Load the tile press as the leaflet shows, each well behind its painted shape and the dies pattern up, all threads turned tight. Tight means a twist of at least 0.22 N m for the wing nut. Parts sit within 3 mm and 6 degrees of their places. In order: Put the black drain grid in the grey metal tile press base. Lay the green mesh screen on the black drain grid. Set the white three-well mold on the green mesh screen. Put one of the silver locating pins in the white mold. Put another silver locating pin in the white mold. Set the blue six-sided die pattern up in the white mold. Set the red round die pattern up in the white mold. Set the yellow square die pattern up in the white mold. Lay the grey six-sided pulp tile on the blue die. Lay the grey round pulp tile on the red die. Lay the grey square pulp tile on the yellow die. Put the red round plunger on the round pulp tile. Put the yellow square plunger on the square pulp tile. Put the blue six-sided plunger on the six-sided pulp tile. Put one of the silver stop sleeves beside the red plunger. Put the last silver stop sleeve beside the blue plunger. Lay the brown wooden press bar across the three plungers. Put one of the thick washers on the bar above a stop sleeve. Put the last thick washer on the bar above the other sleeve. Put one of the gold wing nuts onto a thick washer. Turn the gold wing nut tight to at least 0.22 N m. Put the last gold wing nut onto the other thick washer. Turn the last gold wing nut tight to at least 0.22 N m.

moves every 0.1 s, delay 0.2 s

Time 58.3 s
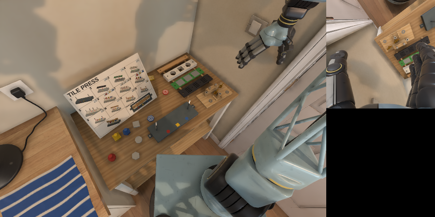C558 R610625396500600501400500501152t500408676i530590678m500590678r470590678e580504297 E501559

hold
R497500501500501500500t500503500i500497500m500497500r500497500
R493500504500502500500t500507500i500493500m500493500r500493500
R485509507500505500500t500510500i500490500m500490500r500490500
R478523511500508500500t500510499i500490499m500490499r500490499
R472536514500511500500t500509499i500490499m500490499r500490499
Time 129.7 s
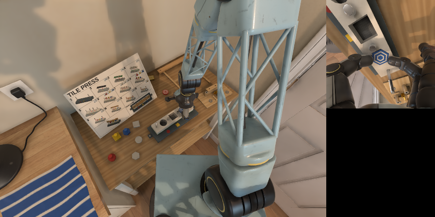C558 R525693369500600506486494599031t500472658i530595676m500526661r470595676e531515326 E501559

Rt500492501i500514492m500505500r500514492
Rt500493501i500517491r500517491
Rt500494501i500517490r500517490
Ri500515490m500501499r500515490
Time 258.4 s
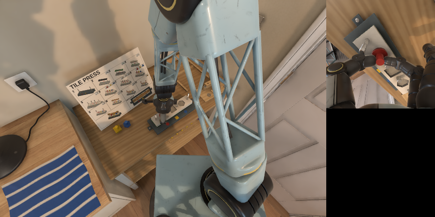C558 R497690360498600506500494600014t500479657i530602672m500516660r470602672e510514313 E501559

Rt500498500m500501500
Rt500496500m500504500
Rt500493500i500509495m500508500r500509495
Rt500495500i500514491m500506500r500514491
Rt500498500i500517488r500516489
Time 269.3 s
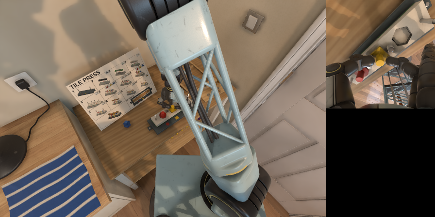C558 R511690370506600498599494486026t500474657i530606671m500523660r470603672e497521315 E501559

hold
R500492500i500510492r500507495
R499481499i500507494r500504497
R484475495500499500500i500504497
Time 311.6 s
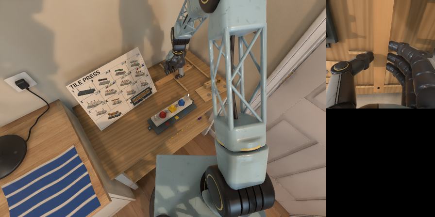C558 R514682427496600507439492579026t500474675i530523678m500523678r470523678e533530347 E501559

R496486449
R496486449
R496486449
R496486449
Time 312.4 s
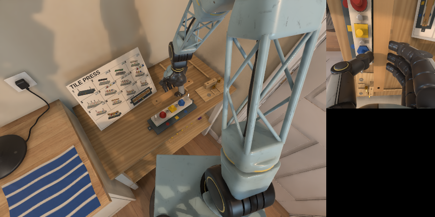C558 R512671385496600506439492579026t500474675i530523678m500523678r470523678e534510318 E501559

R498503473
R499507487
R500505496
hold
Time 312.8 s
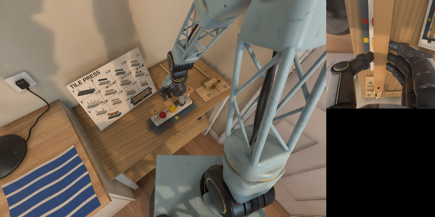C558 R511670371496600506439493579026t500474675i530523678m500523678r470523678e535504307 E501559

hold
hold
R500506500
R500512500
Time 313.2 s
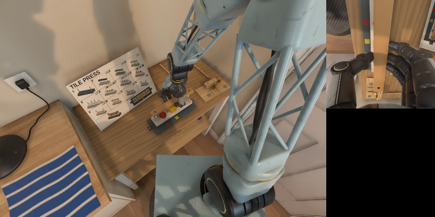C558 R511671370496600506439493579026t500474675i530523678m500523678r470523678e535505307 E501559

R501512501
hold
R500501500
R498500500
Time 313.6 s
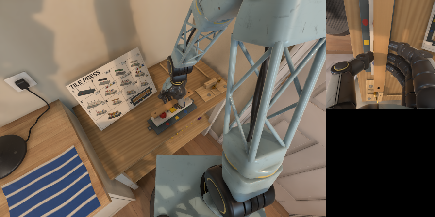C558 R511675370496600505439493579026t500474675i530523678m500523678r470523678e534506310 E501559

R499501499
R501500498
R502500499
R501500501
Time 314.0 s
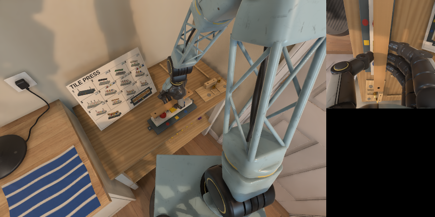C558 R511675370496600506439493579026t500474675i530523678m500523678r470523678e534506311 E501559

R500501501
R499502500
hold
hold
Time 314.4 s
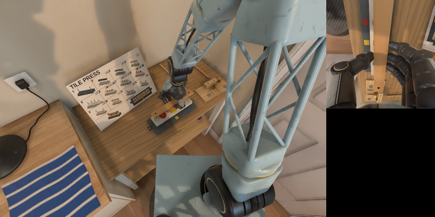C558 R511675370496600506439493579026t500474675i530523678m500523678r470523678e534507311 E501559

hold
R500508500
R500516500
R500516500
R500510500
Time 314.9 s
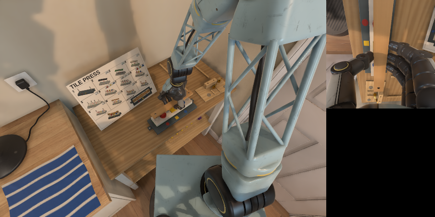C558 R511678370496600506439493579026t500474675i530523678m500523678r470523678e533507313 E501559

hold
hold
hold
hold
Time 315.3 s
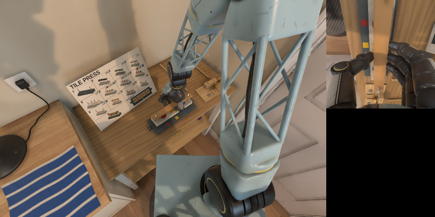C558 R511682370496600505439493579026t500474675i530523678m500523678r470523678e532509317 E501559

Rt500514496i500496500m500493498r500496500
Rt500493505i500522506m500510504r500521506
Rt500465508i500559503m500537507r500559503
R500500500t500445504i500587486m500556502r500587486
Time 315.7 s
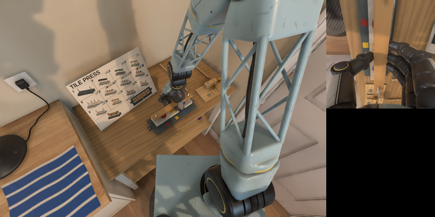C558 R511681370496600506439493579027t500474676i530524678m500524678r470524678e532509317 E501559

R500501500t500443497i500577475m500548498r500577475
Rt500460493m500533494
Ri500521485m500518495r500521485
Rt500492497i500509493r500509493
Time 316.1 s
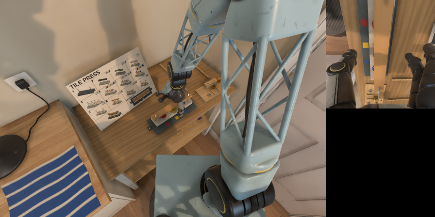C558 R511682370496600506439493579132t500422681i530611667m500577682r470611667e532509317 E501559

Rt500495498
R500497500t500501498m500498499
R500493500t500505499m500494500
R501487500500499499500t500509499m500491500
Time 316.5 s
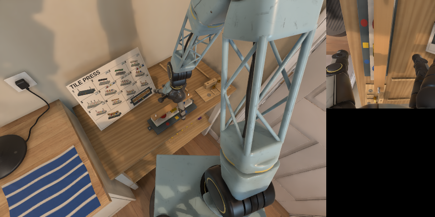C558 R511682370496600506439493579152t500409677i530625657m500590678r470625657e532509317 E501559

R501482500t500509499m500490499
R505479503t500510499m500489499
R512478507500499500500t500508500m500490500
R521481512499498500500t500507500m500490500
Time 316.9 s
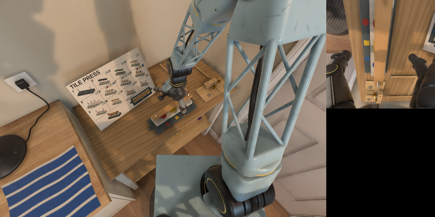C558 R511676370497600506439493579136t500419676i530625657m500578678r470625657e533507313 E501559

R527487515499497500500t500506500m500489500
R530494517499497500500t500507500m500489500
R531499518499497499500t500507500m500489500
R531502517499497499500t500508500m500489500
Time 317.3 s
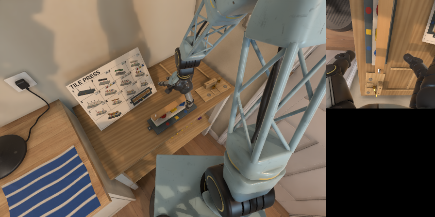C558 R521669376496600505436494576112t500428676i530625657m500563678r470625657e540505309 E501559

R531504518500497499500t500508500m500488500
R532507517500497499500t500509500m500488498
R531509517500496499500t500509500m500488493e509508518
R530511518500496499500t500509500m500488488e509509520
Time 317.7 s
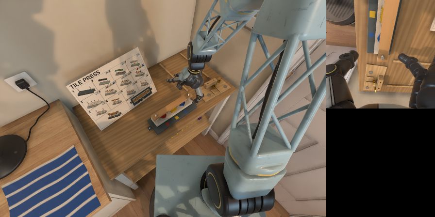C558 R532670383497600504433495574093t500435676i530625657m500552678r470625657e544506313 E501559

R530512517500496499500t500509500m500489485e511510521
R530513517500497500500t500509500m500490489e513511521
R529515515499497500500t500509497m500491494e513512521
R528517516500497499500t500510492m500490498e513513522
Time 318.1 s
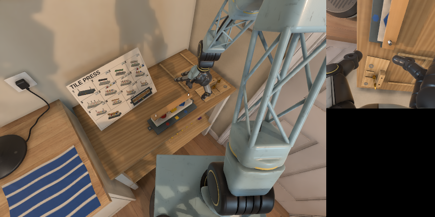C558 R545675390498600503429496570067t500445676i530625657m500535664r470625657e548510321 E501559

R527518515500496499500t500511487m500494499
R527518515500496499500t500511484m500494499
R527519515500497499500t500510488m500495500
R526520515500497499500t500509493m500496500
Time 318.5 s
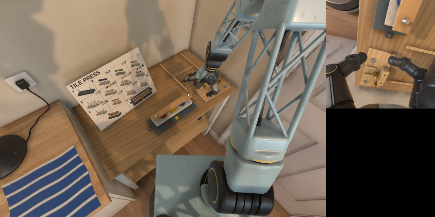C558 R556682396498600502425497566044t500459667i530625657m500526660r470625657e554515330 E501559

R524521513t500507498
R521520511500498500500t500506500
R517519510500498500500t500505501
R513518507500498499500t500503501
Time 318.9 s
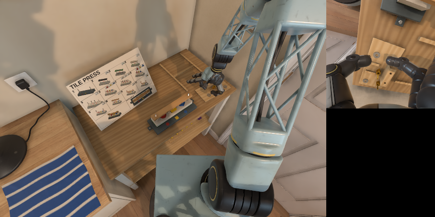C558 R567691403499600501423498563028t500470657i530625657m500522660r470625657e562524341 E501559

R509516505t500503499i500499501m500496498r500498501
R505513503t500501500i500499500m500500501r500500499
R502510501501500500500t500504500m500501500r500501499
R501507500t500503500i500499500m500497499r500500501
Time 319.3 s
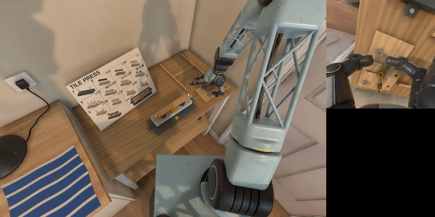C558 R571698405499600500421499562023t500473657i530624658m500520659r470623658e564529347 E501559

R500503499t500503500i500503497m500501500r500501500
Ri500503497
Ri500506495
Ri500503497
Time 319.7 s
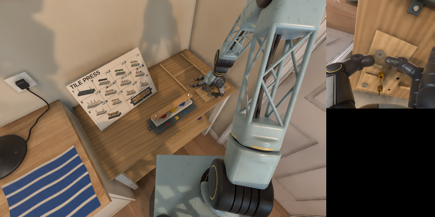C558 R571700405499600501421499562021t500476658i530619662m500520659r470625657e565530348 E501559

Ri500504497
R500502500i500503497
R500505500
R500507500
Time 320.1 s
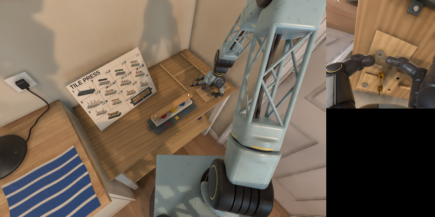C558 R571699405499600501421499562022t500476658i530622659m500521660r470625657e565530348 E501559

R500506500
R500505500
R500505500
R500506500
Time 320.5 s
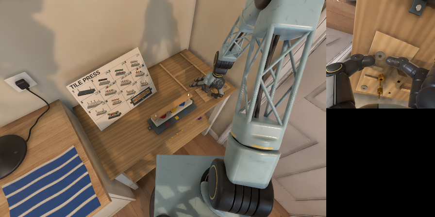C558 R571702405499600501421499562022t500476658i530624657m500521660r470625657e565532349 E501559

R500506500
R500506500
R500506500
R500505500
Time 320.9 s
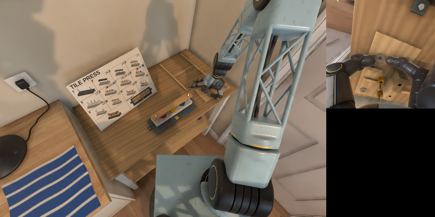C558 R571704405499600501421499562022t500476658i530624657m500521660r470625657e565533351 E501559

R500500500
hold
Rt500499501m500500501
hold
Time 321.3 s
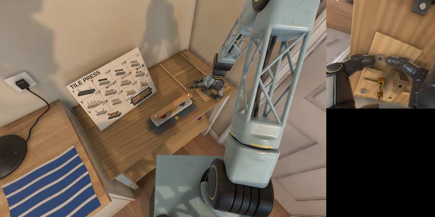C558 R571705405499600501421499562022t500477657i530624657m500522660r470625657e565533351 E501559

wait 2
Rt500502500m500498500
Rt500505500m500495500
hold
Rm500495500
Rt500499500m500499500
Rt500500499i500497502m500496498r500498502
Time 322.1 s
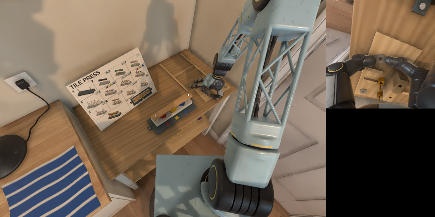C558 R571705405499600501421499562016t500479657i530624657m500518660r470625657e565533351 E501559

Rt500501498i500493506m500495497r500494505
Rt500503499i500492506m500495498r500491508
Ri500492506r500492507
Ri500492506r500492506
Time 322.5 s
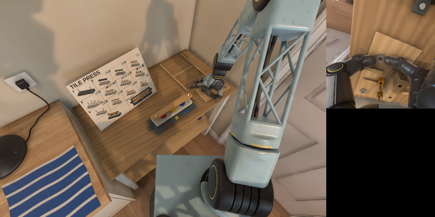C558 R571705405499600501421499562016t500479657i530621659m500518660r470623659e565533351 E501559

Ri500492505
R500500500i500492505
R500492500t500504498i500492505m500492496r500501500
R499481499500499500500t500505498i500493504m500491496r500501499
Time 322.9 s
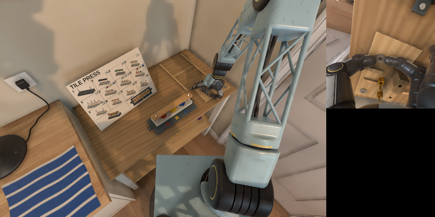C558 R571705405499600501421499562015t500479658i530612667m500518660r470610669e565533351 E501559

R493464496500497500500i500493504
R485452491500494500500t500506497i500492504m500491496r500497502
R472450484500491500500i500493504r500494503
R460456477499490500500i500494503
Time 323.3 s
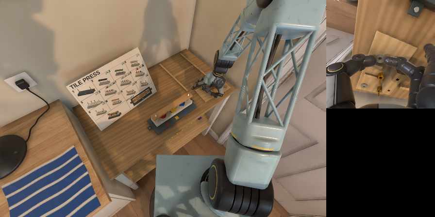C558 R570698404499600501420499560015t500479658i530603672m500517660r470609669e564528346 E501559

R451466472499489500500
R446474470499487500500r500495503
R444481467499486500500r500494503
R442484467499486500500
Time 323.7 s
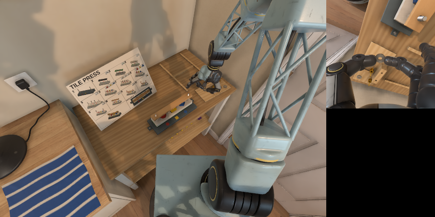C558 R556680396499600502413499549015t500479658i530595676m500517660r470603672e557515330 E501559

R442488466499487500500
R442490466499487501500r500497501
R442494466499487501500
R442497466499486501500
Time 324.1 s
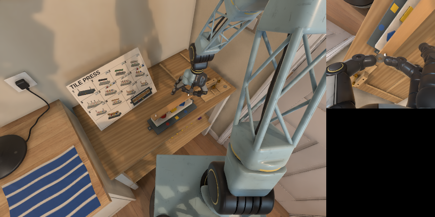C558 R533673383500600501405499531015t500479658i530595676m500517660r470597675e548508318 E501559

R441500466499487500500
R442502467499488500500
R445502469499490501500
R452503472500492501500
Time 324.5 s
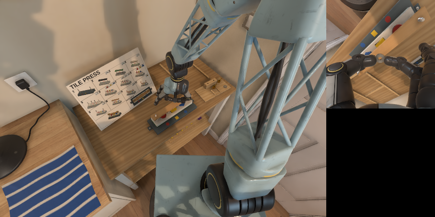C558 R507671366500600501401500511015t500479658i530595676m500517660r470595676e537506310 E501559

R465506479500495501500
R478510487500497501500
R490509495499498501500
hold
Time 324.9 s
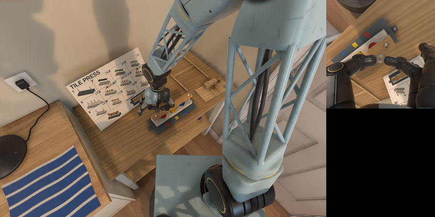C558 R490673356500600501400500502015t500479658i530595676m500517660r470595676e531506309 E501559

R500501500
hold
hold
R500500499
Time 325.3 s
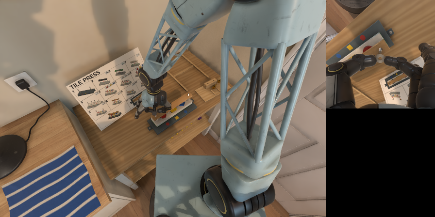C558 R487675355499600500400499500015t500479658i530595676m500517660r470595676e530507311 E501559

R500501497
R500502496
R501502495
R501502494
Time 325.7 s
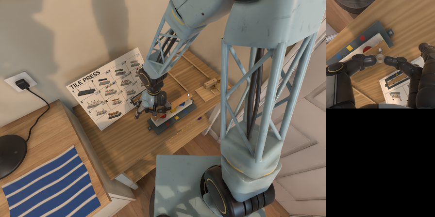C558 R487675354499600500400499500015t500479658i530595676m500517660r470595676e530507311 E501559

R501502495501500500500
R500503497
R500504500
R500504500
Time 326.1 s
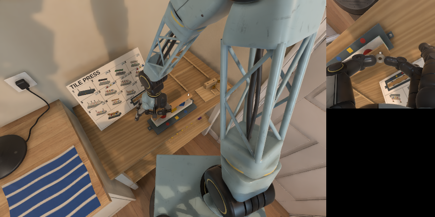C558 R488676352499600500400499500015t500479658i530595676m500517660r470595676e529507310 E501559

R500504500
R500505500
R500506500
R500506500
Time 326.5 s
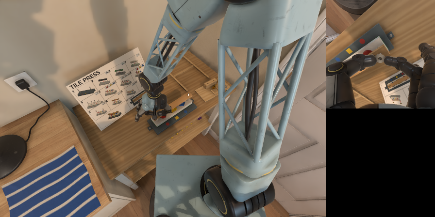C558 R488678352499600501400499500015t500479658i530595676m500517660r470595676e528508311 E501559

R500506500t500506497
R500506500
R500506500
hold
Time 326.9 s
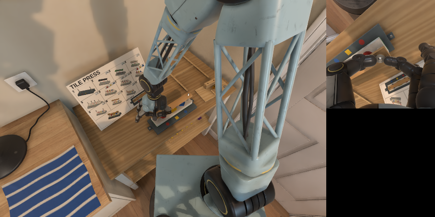C558 R488680352499600501400499500014t500479658i530595676m500517660r470595676e527509314 E501559

R501502500
R500500500
hold
hold
hold
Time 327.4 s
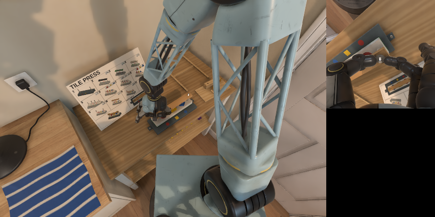C558 R487682352499600501400499500014t500479658i530595676m500517660r470595676e526509315 E501559

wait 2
R501500500t500503498m500496498
Rt500500499m500499500
Rt500499500m500501500
hold
Rt500498500m500502500
Rt500497500i500512494m500504500r500512494
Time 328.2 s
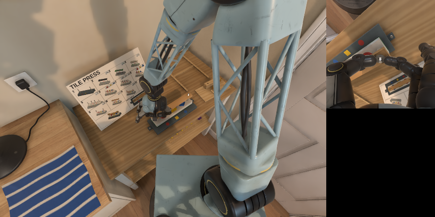C558 R488682352499600501400499500015t500479658i530595676m500517660r470595676e526509315 E501559

Ri500520489r500517491
Ri500520488r500520488
Ri500516489r500516489
Ri500511491r500513490
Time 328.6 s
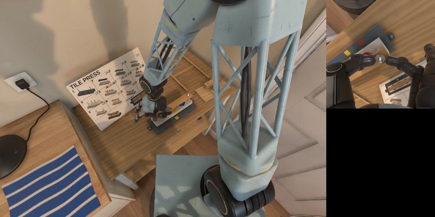C558 R488682352499600501400499500021t500477658i530609669m500521660r470607670e526509315 E501559

R501493501i500508493r500509493
R503483502500499500500i500505496
R514478508500497500500r500503498
R531482518500493500500i500501499e522492491
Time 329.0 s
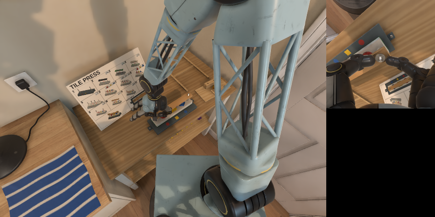C558 R488680352499600501400499500022t500476658i530622659m500521660r470623658e527509314 E501559

R545490527499491500500e526496500
R550495530499489500500r500501499
R551498531500487500500
R552500531500486500500
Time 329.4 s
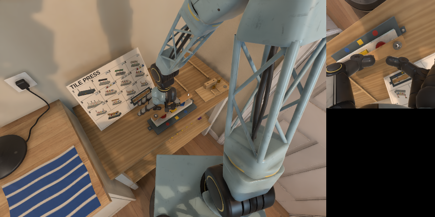C558 R503674362499600500401499488022t500476658i530624657m500521660r470623658e538506311 E501559

R553500531500485499500r500502498
R555500533500484499500
R555499534501483500500
R557501534501482500500
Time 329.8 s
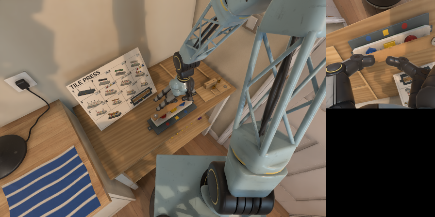C558 R522673373499600500405499469022t500476658i530624657m500521660r470623659e548507315 E501559

R558502534500481500500
R558505535500481499500
R558508536500481499500
R558511535501481500500
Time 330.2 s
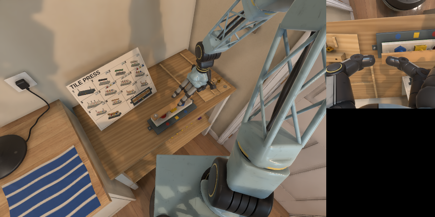C558 R545674388498600499416498446022t500476658i530624657m500521660r470623659e562511321 E501559

R558514534501482500500
R557517534501483500500
R555520534501483499500
R555523534501484499500
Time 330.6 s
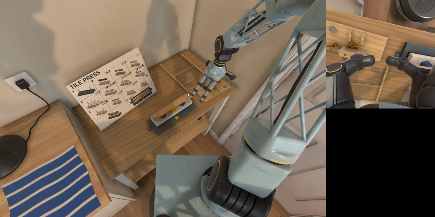C558 R568679402498600499433498426022t500476658i530624657m500521660r470623659e578518330 E501559

R555525533501485500500
R549527530501487500500e532534521
R541529525501489499500
R527528517501493499500
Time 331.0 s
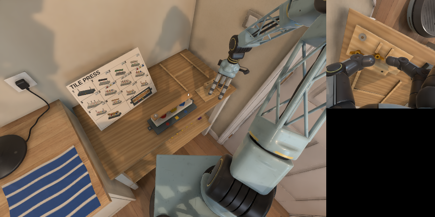C558 R593689418498600498454498411022t500476658i530624657m500521660r470623659e598535340 E501559

R514524509501496499500
R504515503501498499500
R499506501
R499501500
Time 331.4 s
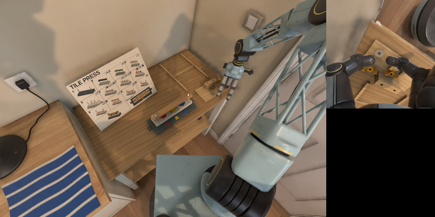C558 R601699422499600498460498408022t500476658i530624657m500521660r470623659e604543345 E501559

hold
hold
R500501500
R500503500
R500505500
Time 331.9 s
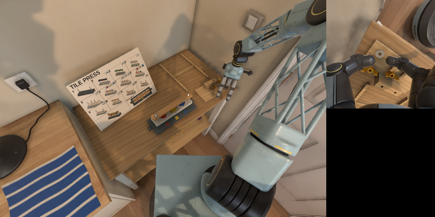C558 R601699423499600499461499408022t500476658i530624657m500521660r470623659e604544346 E501559

R500506501
R500506501
R500506500
R500505499
